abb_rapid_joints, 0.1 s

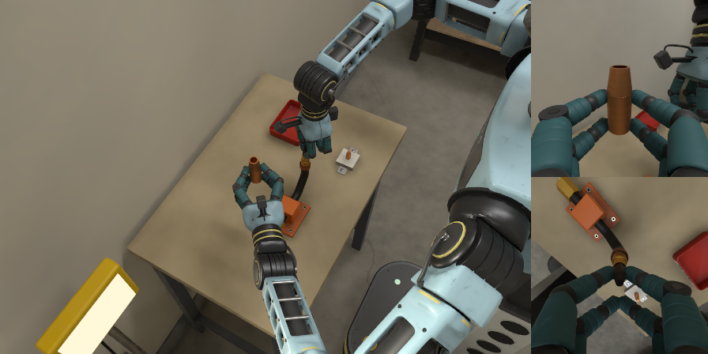R joints 88 20 -100 95 -93 79 -63, 443 -20 985, 0 0 -100, 74 -67 0, 7, tips 19 -11 131, 19 12 131, -19 5 128, -19 -6 128. L joints 29 69 -64 112 -139 -23 -73, 499 141 1048, 64 -77 0, -77 -64 0, 19, tips 19 17 130, 19 -18 130, -19 -18 130, -19 17 130. Torso joints 788. Base. Camera 162 584 1904, 31 -44 -84, -86 -50 -6
T_ROB_R: MoveAbsJ [88.2,19.9,-100.1,94.8,-92.7,79.5,-62.7], vmax, fine, tool0;
T_ROB_R: g_MoveTo 6.6;
T_ROB_R: Set_thumb [19.0,-11.1,130.8];
T_ROB_R: Set_index [18.6,11.7,131.0];
T_ROB_R: Set_middle [-18.6,5.0,128.5];
T_ROB_R: Set_ring [-18.6,-5.9,128.4];
T_ROB_L: MoveAbsJ [28.6,69.1,-63.7,111.6,-139.3,-22.9,-73.2], vmax, fine, tool0;
T_ROB_L: g_MoveTo 19.0;
T_ROB_L: Set_thumb [18.5,17.5,129.8];
T_ROB_L: Set_index [18.6,-17.7,130.3];
T_ROB_L: Set_middle [-18.6,-17.8,130.3];
T_ROB_L: Set_ring [-18.6,17.4,130.2];
Set_torso [787.5];
Set_base [0.0,0.0,0.0];

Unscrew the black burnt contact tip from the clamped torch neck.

T_ROB_R: MoveAbsJ [89.1,19.7,-100.7,92.5,-91.4,79.0,-101.0], vmax, fine, tool0;
T_ROB_R: g_MoveTo 0.0;
T_ROB_R: Set_thumb [19.0,3.0,124.8];
T_ROB_R: Set_index [18.6,-10.8,119.4];
T_ROB_R: Set_middle [-18.6,-9.6,120.4];
T_ROB_R: Set_ring [-18.6,7.6,120.9];
T_ROB_L: MoveAbsJ [28.7,69.3,-63.6,111.7,-139.3,-22.9,-73.2], vmax, fine, tool0;
T_ROB_L: g_MoveTo 4.2;
T_ROB_L: Set_thumb [18.5,-7.8,117.6];
T_ROB_L: Set_index [18.6,23.0,100.5];
T_ROB_L: Set_middle [-18.6,23.0,100.5];
T_ROB_L: Set_ring [-18.6,-21.9,104.1];
Set_torso [786.4];
Set_base [-0.1,-0.1,0.0];
